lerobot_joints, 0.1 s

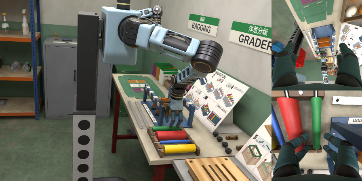R joints 84 37 -127 118 63 -57 -1, 324 -134 63, 0 0 -100, -2 100 0, 36, tips 19 -26 131, 19 26 131, -19 26 131, -19 -25 131. L joints 138 101 -122 115 -67 104 11, 334 369 360, -8 -38 -92, 98 -21 0, 112, tips 19 66 131, 19 -66 131, -19 -66 131, -19 66 131. Torso joints 813. Base. Camera -126 -1148 620, 22 91 -35, 98 -20 10
{"right_j1.pos": 83.5, "right_j2.pos": 37.4, "right_j3.pos": -127.3, "right_j4.pos": 117.8, "right_j5.pos": 62.9, "right_j6.pos": -57.4, "right_j7.pos": -1.1, "right_grip.pos": 32, "right_thumb_x.pos": 18.7, "right_thumb_y.pos": -26.2, "right_thumb_z.pos": 131.1, "right_index_x.pos": 18.6, "right_index_y.pos": 25.7, "right_index_z.pos": 130.8, "right_middle_x.pos": -18.6, "right_middle_y.pos": 25.9, "right_middle_z.pos": 130.9, "right_ring_x.pos": -18.6, "right_ring_y.pos": -25.5, "right_ring_z.pos": 130.7, "left_j1.pos": 138.4, "left_j2.pos": 100.6, "left_j3.pos": -122.0, "left_j4.pos": 115.1, "left_j5.pos": -66.9, "left_j6.pos": 104.2, "left_j7.pos": 11.4, "left_grip.pos": 100, "left_thumb_x.pos": 18.6, "left_thumb_y.pos": 66.1, "left_thumb_z.pos": 131.0, "left_index_x.pos": 18.6, "left_index_y.pos": -66.1, "left_index_z.pos": 131.0, "left_middle_x.pos": -18.6, "left_middle_y.pos": -66.1, "left_middle_z.pos": 131.0, "left_ring_x.pos": -18.6, "left_ring_y.pos": 66.1, "left_ring_z.pos": 131.0, "t1.pos": 813.4, "forward.pos": 0.0, "left.pos": 0.0, "turn_left.pos": 0.0}

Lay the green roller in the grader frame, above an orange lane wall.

{"right_j1.pos": 83.2, "right_j2.pos": 37.2, "right_j3.pos": -127.3, "right_j4.pos": 117.4, "right_j5.pos": 62.6, "right_j6.pos": -57.1, "right_j7.pos": -0.9, "right_grip.pos": 32, "right_thumb_x.pos": 18.7, "right_thumb_y.pos": -26.2, "right_thumb_z.pos": 131.0, "right_index_x.pos": 18.6, "right_index_y.pos": 26.4, "right_index_z.pos": 130.7, "right_middle_x.pos": -18.6, "right_middle_y.pos": 25.8, "right_middle_z.pos": 130.9, "right_ring_x.pos": -18.6, "right_ring_y.pos": -25.3, "right_ring_z.pos": 131.2, "left_j1.pos": 138.4, "left_j2.pos": 100.6, "left_j3.pos": -122.0, "left_j4.pos": 115.1, "left_j5.pos": -66.9, "left_j6.pos": 104.2, "left_j7.pos": 11.4, "left_grip.pos": 100, "left_thumb_x.pos": 18.6, "left_thumb_y.pos": 66.1, "left_thumb_z.pos": 131.0, "left_index_x.pos": 18.6, "left_index_y.pos": -66.1, "left_index_z.pos": 131.0, "left_middle_x.pos": -18.6, "left_middle_y.pos": -66.1, "left_middle_z.pos": 131.0, "left_ring_x.pos": -18.6, "left_ring_y.pos": 66.1, "left_ring_z.pos": 131.0, "t1.pos": 813.5, "forward.pos": -0.2, "left.pos": 0.0, "turn_left.pos": 0.0}
